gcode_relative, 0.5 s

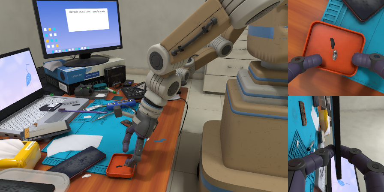R 488 82 99, 42 91 3, 7 -7 100, 0, tips 0 -7 145, 0 8 146. L 472 482 29, 38 19 -90, 45 -89 0, 39, tips 0 29 131, 0 -26 132. Camera 297 945 421, 24 -89 -39, -97 -26 0

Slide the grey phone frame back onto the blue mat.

T1 G91 G1 X0.0 Y0.0 Z0.0 A0.0 B0.0 C0.0 S0.5
T2 G91 G1 X7.8 Y-78.7 Z73.7 A-0.4 B-3.1 C-11.5 S59.0
T2 M100 (thumb) 0.0 -0.8 3.3
T2 M100 (index) 0.0 -0.6 3.2
